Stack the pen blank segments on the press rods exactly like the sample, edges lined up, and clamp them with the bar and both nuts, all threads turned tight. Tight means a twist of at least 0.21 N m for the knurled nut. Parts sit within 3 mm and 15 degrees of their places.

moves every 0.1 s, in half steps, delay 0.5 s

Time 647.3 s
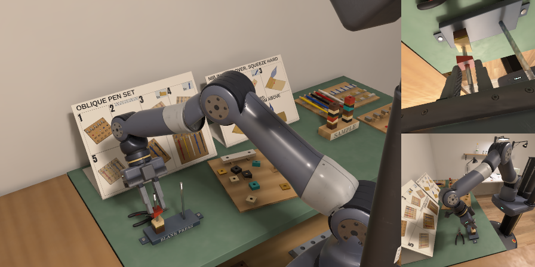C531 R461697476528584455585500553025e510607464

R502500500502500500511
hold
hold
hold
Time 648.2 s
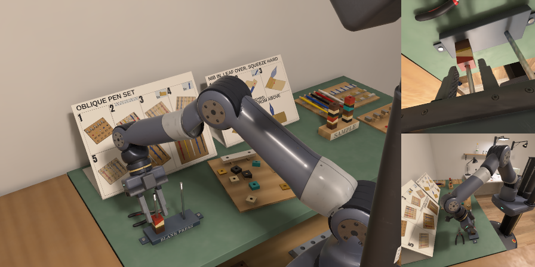C531 R461703476528585455585500553036e508610465

R516468570498476500500
R542472578500462500500
R564480578500450500500
R572484577500446500500
R575488578500446500500
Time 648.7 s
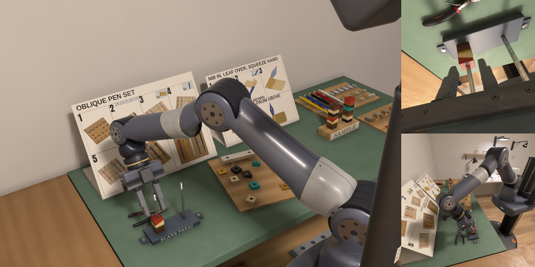C531 R459699483530585457583499556036e507613467

R573494579500446500500
R573498579500446500497
R571506579502446500500
R571514579502446500500
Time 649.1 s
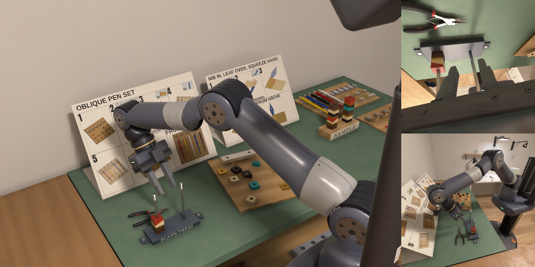C531 R471694501543585469559500581036e510614472

R568520575502446500500
R568526577502446500500
R564528576500448500500
R561528573500450500500
